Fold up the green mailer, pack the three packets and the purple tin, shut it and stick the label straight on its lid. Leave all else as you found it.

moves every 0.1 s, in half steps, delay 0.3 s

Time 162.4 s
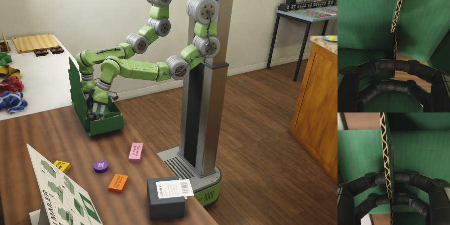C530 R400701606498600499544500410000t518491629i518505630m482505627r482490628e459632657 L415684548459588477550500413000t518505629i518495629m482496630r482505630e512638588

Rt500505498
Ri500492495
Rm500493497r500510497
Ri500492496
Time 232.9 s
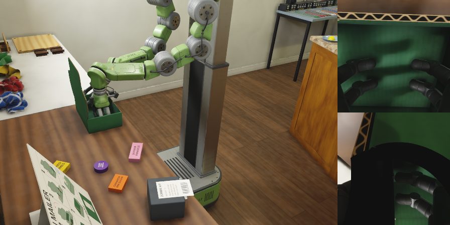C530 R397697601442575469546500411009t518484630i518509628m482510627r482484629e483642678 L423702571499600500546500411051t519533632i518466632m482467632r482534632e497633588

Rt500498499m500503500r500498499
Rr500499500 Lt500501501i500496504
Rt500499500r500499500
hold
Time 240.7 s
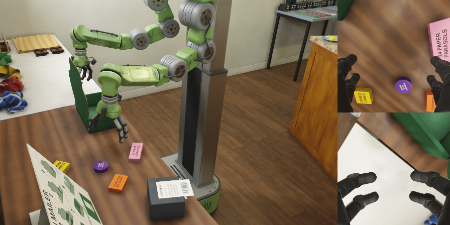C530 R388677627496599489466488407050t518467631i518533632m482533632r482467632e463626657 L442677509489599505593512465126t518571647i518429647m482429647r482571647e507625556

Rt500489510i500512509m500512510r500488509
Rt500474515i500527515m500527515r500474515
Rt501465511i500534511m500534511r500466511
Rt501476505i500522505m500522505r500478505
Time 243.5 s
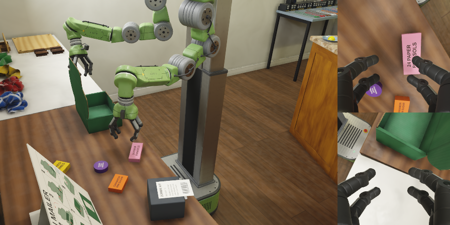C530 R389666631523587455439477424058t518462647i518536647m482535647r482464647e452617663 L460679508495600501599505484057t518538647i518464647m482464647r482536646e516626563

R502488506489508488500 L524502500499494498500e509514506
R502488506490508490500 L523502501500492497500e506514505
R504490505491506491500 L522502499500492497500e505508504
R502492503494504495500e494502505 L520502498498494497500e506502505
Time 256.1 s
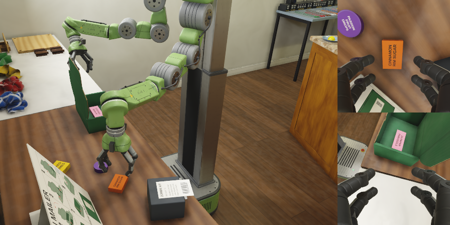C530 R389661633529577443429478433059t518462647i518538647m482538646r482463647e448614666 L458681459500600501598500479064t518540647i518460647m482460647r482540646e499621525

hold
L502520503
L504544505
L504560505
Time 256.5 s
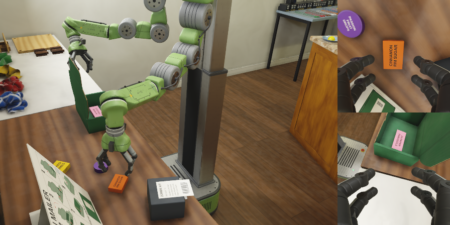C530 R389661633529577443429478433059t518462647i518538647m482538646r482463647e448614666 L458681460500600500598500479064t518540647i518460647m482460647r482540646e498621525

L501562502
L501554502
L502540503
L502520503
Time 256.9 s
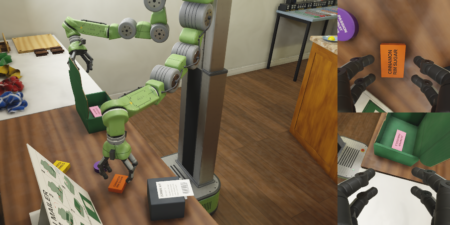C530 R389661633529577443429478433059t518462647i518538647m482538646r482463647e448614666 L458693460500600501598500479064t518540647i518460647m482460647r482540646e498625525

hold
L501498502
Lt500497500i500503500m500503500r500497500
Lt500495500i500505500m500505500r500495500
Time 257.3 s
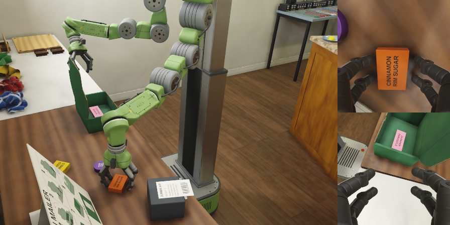C530 R389661633529577443429478433059t518462647i518538647m482538646r482463647e448614666 L458698460500600501598500479064t518540647i518460647m482460647r482540646e498627525

Lt500495500i500505500m500505500
Lt500495500i500505500m500505500r500495500
Lt500495500i500505500m500505500r500495500
Lt500495500i500505500m500505500r500495500
Lt500495500i500505500m500505500r500495500
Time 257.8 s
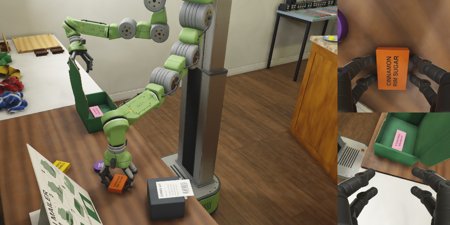C530 R389661633530577443429478433059t518462647i518538647m482538646r482463647e448614666 L458698460500600501598500479055t518535647i518464647m482464647r482536646e498627525

Lt500499500i500501500m500501500r500495500
Lt500496499i500505499m500505499
Lt500492498i500512497m500512497r500490498
Lt500487496i500519495m500518495r500484495
Lm500518496r500483496
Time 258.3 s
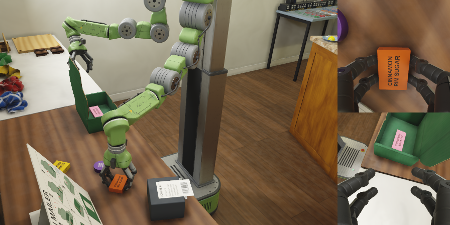C530 R389661633529577443429478433059t518462647i518538647m482538646r482463647e448614666 L458698460500600500598500479047t518531647i518468647m482468647r482531647e498627525

Lr500484496
hold
hold
L501472502
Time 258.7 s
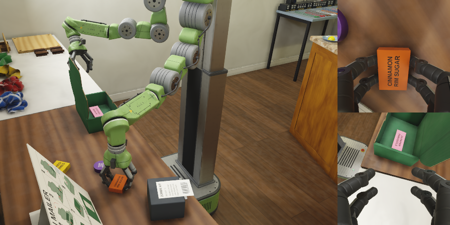C530 R389661633529577443429478433059t518462647i518538647m482538646r482463647e448614666 L458698460500600501598500479045t518530646i518469646m482469646r482530646e498627525

L501442504
L497422520500498500500
L494420539500494500500
L485438568500490500500
L478464590502486499500
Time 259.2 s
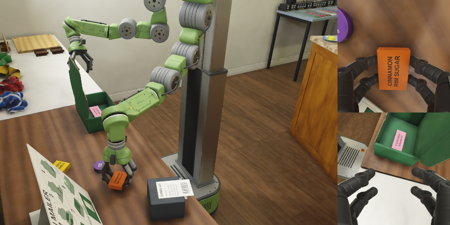C530 R389661633530577443429478433059t518462647i518538647m482538646r482463647e448614666 L458691461499600500598501479045t518530646i518469646m482469646r482530646e499625527

L475480602502484499500
L475484602502484499500
L475484602502484499500
L475484602502484499500
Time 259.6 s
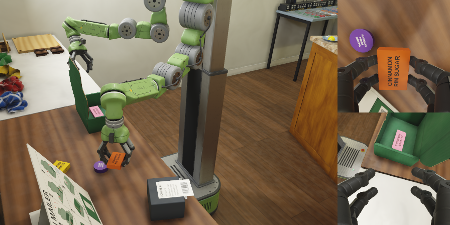C530 R389661633530577443429478433059t518462647i518538647m482538646r482463647e448614666 L454679476499600499599501487045t518530646i518469646m482469646r482530646e501626540

L476484604504486499500
L476486604504486499500
L473488603502484499500
L469492601503484500500
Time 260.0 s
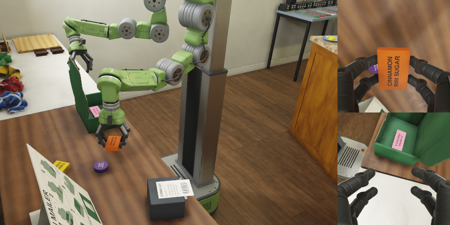C530 R389661633530577443429478433059t518462647i518538647m482538646r482463647e448614666 L449676495500600498600500498045t518530646i518469646m482469646r482530646e503626550

L468496599503484500500
L466498601503484500500
L466500601502484499500
L466500601502484499500
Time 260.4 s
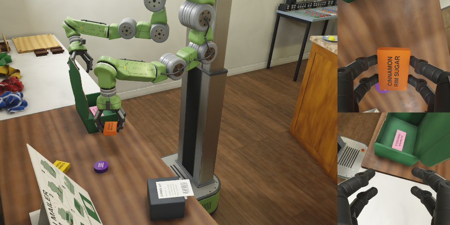C530 R389661633530577443429478433059t518462647i518538647m482538646r482463647e448614665 L442674519499600499599501511045t518530646i518469646m482469646r482530646e506624562

L466500601503486500500
L466500601501486502500
L466500601501484502500
L465498599503484500500
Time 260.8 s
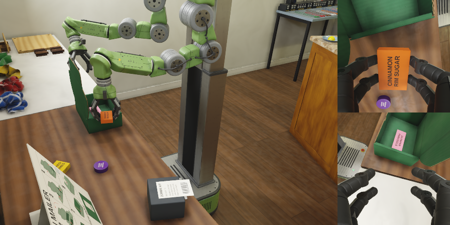C530 R389661633530577443429478433059t518462647i518538647m482538646r482463647e448614665 L434674541500600499597500522045t518530646i518469646m482469646r482530646e506622568

L465498599503484500500
L467498598501486502500
L467498598501486502500
L468504592501486502500
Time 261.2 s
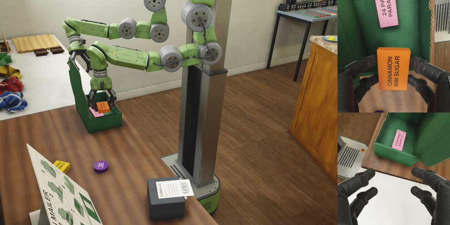C530 R389661633530577443429478433059t518462647i518538647m482538646r482463647e448614665 L426674563500600499594500533045t518530646i518469646m482469646r482530646e502619573

L465530567503488500500
L465558537503492500500
L475568513501496502500
L489564498
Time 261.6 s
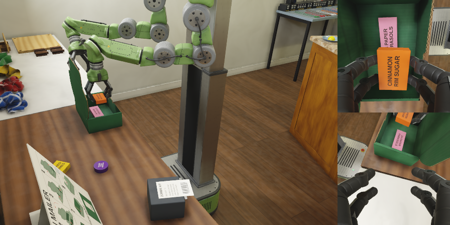C530 R389661633529577443429478433059t518462647i518538647m482538646r482463647e448614665 L418675583500600499590500543045t518530646i518469646m482469646r482530646e494618579

L498552494
L502536496
L503518498
hold
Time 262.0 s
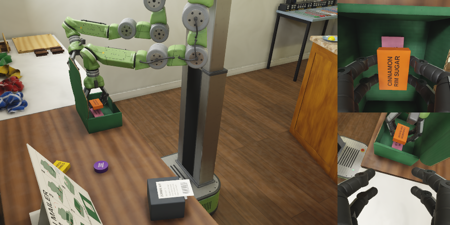C530 R389661633530577443429478433059t518462647i518538647m482538646r482463647e448614665 L413689586501600500589499546045t518530646i518469646m482469646r482530646e490623580

hold
hold
hold
hold
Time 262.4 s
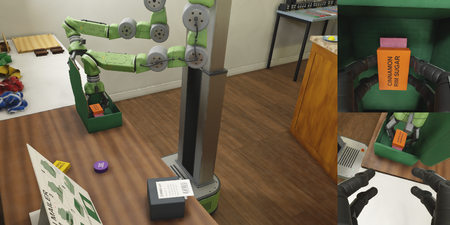C530 R389661633530577443429478433059t518462647i518538647m482538646r482463647e448614665 L413693586500600500589500546045t518530646i518469646m482469646r482530646e490624579

L505498496
hold
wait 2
Lt500494499i500509498m500509498r500492498
Lt500501500i500501500m500501500r500499500
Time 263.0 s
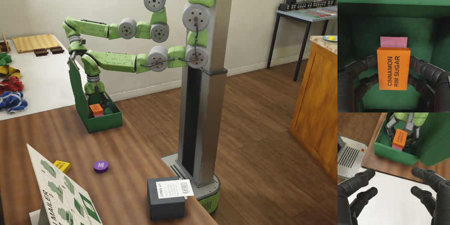C530 R389661633530577443429478433059t518462647i518538647m482538646r482463647e448614665 L414693585500600500589500546045t518530646i518469646m482469646r482530646e491624579

Li500499500m500499500r500501500
Lt500501500i500498500m500498500r500501500
Lt500501500i500498500m500498500r500502500
Lt500502500i500498500m500498500r500502500
Lt500507500i500493500m500493500r500507500
Lt500507500i500494500m500494500
Lr500505500
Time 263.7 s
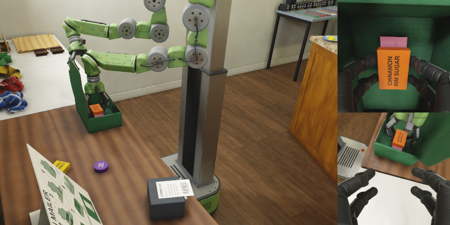C530 R389661633530577443429478433059t518462647i518538647m482538646r482463647e448614665 L414693585500600500589500546050t518532647i518466646m482466647r482533646e491624579

hold
L506476501t500505500i500496500m500496500r500505500
L510434503t500505500i500495500m500495500r500505500
L517414490500502500500
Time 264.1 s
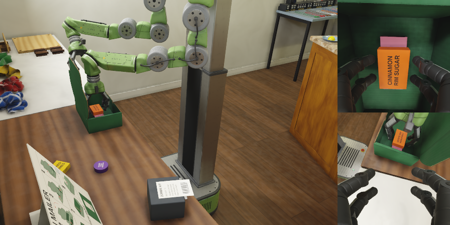C530 R389661633530577443429478433059t518462647i518538647m482538646r482463647e448614665 L414693585500600500589500546062t518539646i518461646m482461647r482539646e491624579

L527420466496506498500e519478492
L534444438493510497500e524500485
L536474417490514497500r500501500
L538494406489516498500
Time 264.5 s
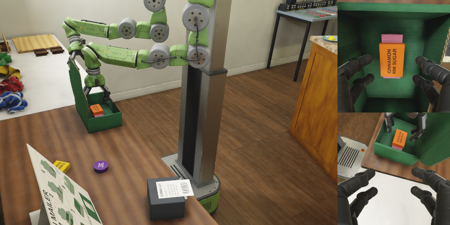C530 R389661633530577443429478433059t518462647i518538647m482538646r482463647e448614666 L416679584499600499590501545071t518544646i518456646m482456647r482543646e495619578

L539498403489516498500
L541500404488516497500
L543498405486516498500
L541500406487516499500
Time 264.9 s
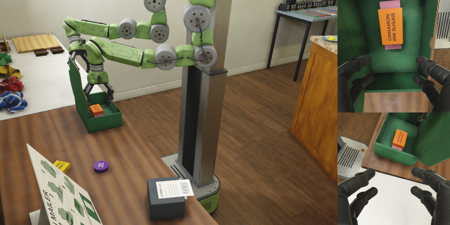C530 R389661633530577443429478433059t518462647i518538647m482538646r482463647e448614666 L423674566499600493594503535072t518544646i518456646m482456647r482544646e502621574

L540500405489514498500
L540498405488514497500
L540498405486516498500
L540498405487516499500
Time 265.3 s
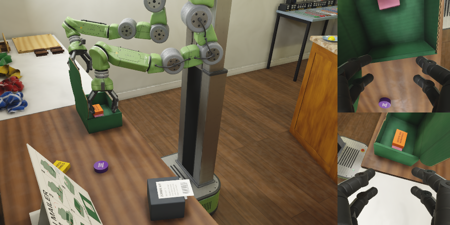C530 R389661633530577443429478433059t518462647i518538647m482538646r482463647e448614666 L432674545499599484597505523072t518544646i518456646m482456647r482544646e508624571

L538500406487516499500
L521500406487516499500
L492504407487516499500
L461506415487516499500
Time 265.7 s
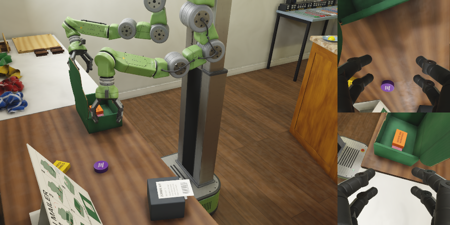C530 R389661633530577443429478433059t518462647i518538647m482538646r482463647e448614666 L439674527498597477599505512072t518544646i518456646m482456647r482544646e511627569

L436510428487514499500
L422510436487514499500
L420508440487516499500
L420506440488516501500
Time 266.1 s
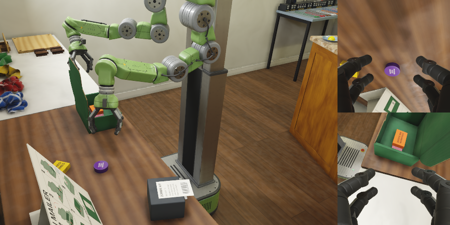C530 R389661633529577443429478433059t518462647i518538647m482538646r482463647e448614666 L436675505495595469600504498072t518544646i518456646m482456647r482544646e503629561

L419506442487516502500
L420506447487518502500
L422504457487518502500
L432502467490514503500
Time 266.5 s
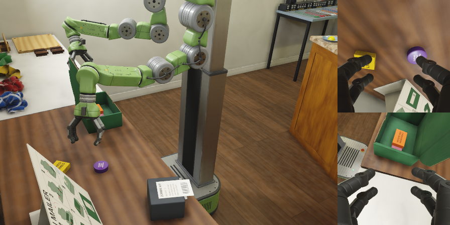C530 R389661633529577443429478433059t518462647i518538647m482538646r482463647e448614666 L418677491493592463599502487072t518544646i518456646m482456647r482544646e488626552

L446500477491512501500
L465498486494508502500
hold
L498498501
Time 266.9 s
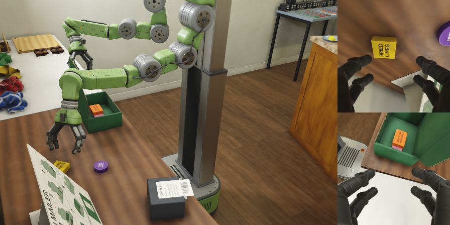C530 R389661633529577443429478433059t518462647i518538647m482538646r482463647e448614666 L403679482489589457597500476072t518544646i518456646m482456647r482544646e476620547

hold
hold
hold
hold
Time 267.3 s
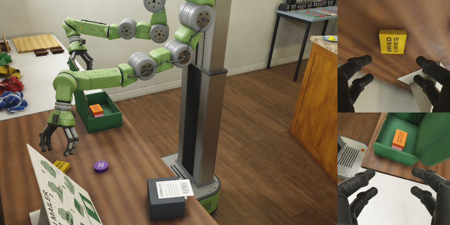C530 R389661633529577443429478433059t518462647i518538647m482538646r482463647e448614666 L400679480488589455596500474072t518544646i518456646m482456647r482544646e475620546

R502498499 L501500502
L501500502
Le500516500
hold
hold
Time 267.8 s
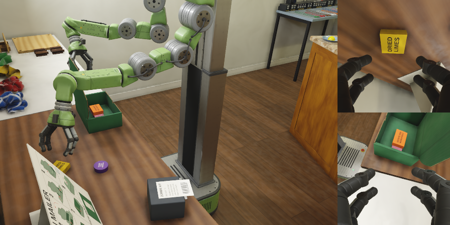C530 R389661633530577443429478433059t518462647i518538647m482538646r482463647e448614665 L399679481488588455596500474072t518544646i518456646m482456647r482544646e475620546

L500518490
L498540480
R502500499 L498556477
L498562480
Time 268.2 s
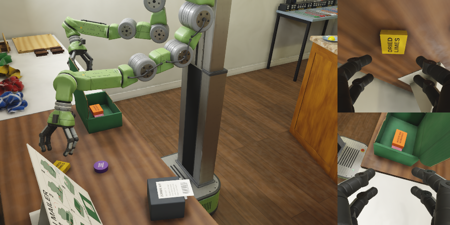C530 R389661633530577443429478433059t518462647i518538647m482538646r482463647e448614665 L399679480488588455596500474072t518544646i518456646m482456647r482544646e475621546

L499556488498502501500
L502542496
L504522502
hold
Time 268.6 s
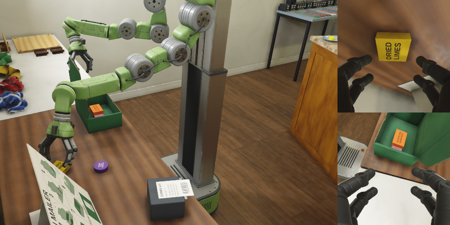C530 R389661633530577443429478433059t518462647i518538647m482538646r482463647e448614665 L398692476488589455596500474072t518544646i518456646m482456647r482544646e471620542

L504500502
Lt500497500i500503500m500503500r500497500
Lt500491500i500509500m500508500r500491500
Lt500488500i500512500m500512500r500488500
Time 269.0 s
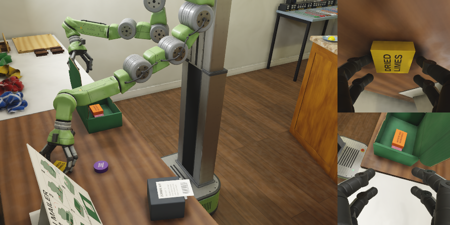C530 R389661633529577443429478433059t518462647i518538647m482538646r482463647e448614665 L398696476487588455596500473072t518544646i518456646m482456647r482544646e471621542

L503498500t500489500i500512500m500511500r500489500
Lt500497499i500506499m500506499r500494499
Lt500494498i500512498m500509498r500491498
Lt500489497i500518496m500513497r500487497
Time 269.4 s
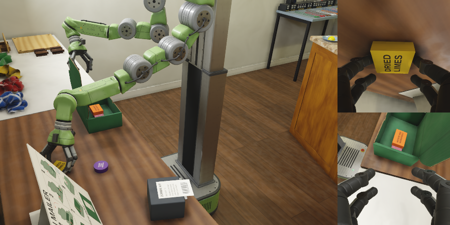C530 R389661633530577443429478433059t518462647i518538647m482538646r482463647e448614665 L398696475487588455596500473055t518535647i518463647m482465647r482535646e471621542

hold
R503498500 Lt500485498i500520496m500510498r500490498
hold
hold
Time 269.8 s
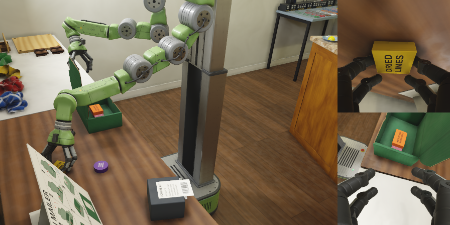C530 R389661633530577443429478433059t518462647i518538647m482538646r482463647e448614665 L398696475487588455596500473053t518534646i518465646m482475645r482525645e471621542

Lt500487497i500518496m500500501r500500501
Lt500490498i500516498m500496502r500504502
Lt500492499i500513499m500494502r500507502
Lt500493499i500511499m500493502r500507502
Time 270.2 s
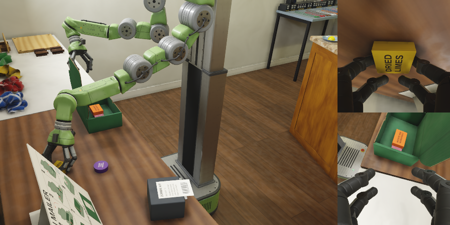C530 R389661633530577443429478433059t518462647i518538647m482538646r482463647e448614665 L398696475487588455596500473052t518533647i518465646m482483644r482516643e471621542

Lt500494499i500509499m500493501r500507501
hold
Lt500492498i500512498m500500499r500500499
Lt500488498i500516497m500506498r500494498
Lt500486497i500520496m500509498r500490498
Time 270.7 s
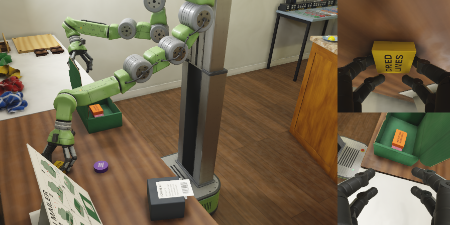C530 R389661633530577443429478433059t518462647i518538647m482538646r482463647e448614665 L398696475487588455596500473053t518534647i518465647m482476646r482524645e471621542

Lt500486497m500508498r500492498
L504482502t500487497i500519496m500504499r500496499
L504456502t500489498i500516497m500498501r500502501
L512432506500498500500t500491499i500513498m500494502r500506502e514504509
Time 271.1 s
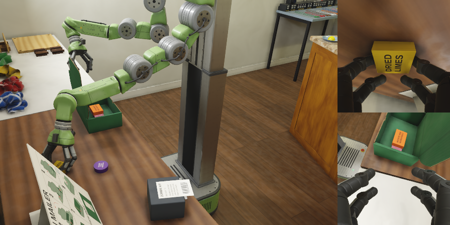C530 R389661633530577443429478433059t518462647i518538647m482538646r482463647e448614665 L398696475487588455596500473052t518533647i518465647m482481644r482518644e471621542

L526420518500494500500t500493499i500511498m500493502r500507502e526514518
L546430536500488500500i500510498m500494501r500507501
L569458554500484500500t500494499i500509499m500495501
L583482564502480499500t500492498i500512498m500500499r500500499
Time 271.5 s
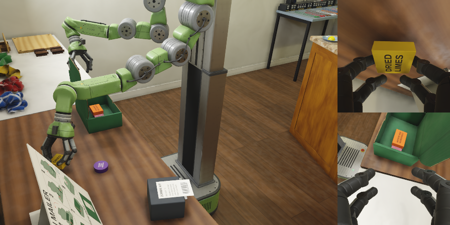C530 R389661633530577443429478433059t518462647i518538647m482538646r482463647e448614665 L401684477488588454597500475053t518534647i518465647m482479645r482521645e475623545

L585488567502478499500t500489498i500516497m500505499r500495499
L585490567500478497500t500487497i500520496m500509498r500491498
L585490567500478497500t500486497i500521495m500508498
L585490567500478497500t500487497i500519496m500503499r500496499
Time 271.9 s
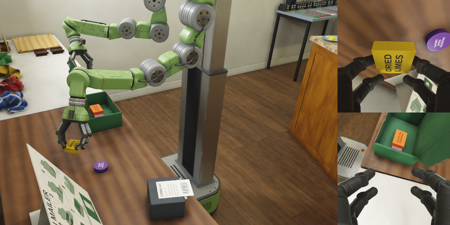C530 R389661633530577443429478433059t518462647i518538647m482538646r482463647e448614665 L417677490493588453599501488053t518533647i518465647m482477645r482523644e489631555

L585490567500478497500t500490498i500516497m500498501r500502501
L575490574502478499500t500492499i500513498m500494502r500506502
L555492586502476499500t500493499i500511499m500493502r500508502
L526494595500476497500i500509498m500493501
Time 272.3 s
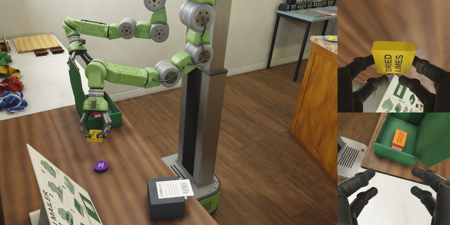C530 R389661633530577443429478433059t518462647i518538647m482538646r482463647e448614665 L435675505501588453600501503052t518533647i518465647m482483644r482517643e504635565

L495496600500478497500t500493499r500504501
L475496602502478499500t500491498i500513497m500501499r500499499
L469496604502478499500t500488497i500517497m500506498r500494498
L469496604502478499500t500486497i500520496m500509498r500491498
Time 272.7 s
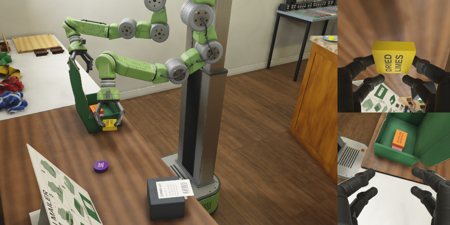C530 R389661633530577443429478433059t518462647i518538647m482538646r482463647e448614665 L441673525508588453598501519053t518534647i518464647m482475645r482525645e510633571

L472496604502478499500
L472498604503478500500t500488497i500519496m500503499r500497499
L468504602503478500500t500490498i500516498m500498501r500503501
L467530578503482500500t500492498i500513498m500494501r500506501
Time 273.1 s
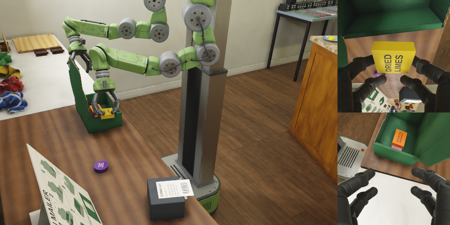C530 R389661633530577443429478433059t518462647i518538647m482538646r482463647e448614665 L434672547516588455594501535052t518533647i518465646m482482643r482517644e501626576

L469566539t500493499i500511499m500493502r500507502
L477586512t500494499i500510498m500494501r500506501
L487580499501500502500t500492498i500514497m500499500r500501500
Re497498500 L498564497t500489498i500517497m500504499r500496499e493536500
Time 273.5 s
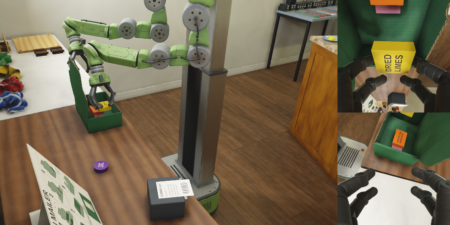C530 R389661633529577443429478433059t518462647i518538647m482538646r482463647e448614665 L427679563522588458589500546053t518533647i518464647m482478644r482521644e491623580

L502546499t500487497i500519496m500508498r500492498
L503528500t500486497i500520496m500507498r500493498
Li500519496m500504499r500496499
Lt500488498i500517497m500499501r500501501
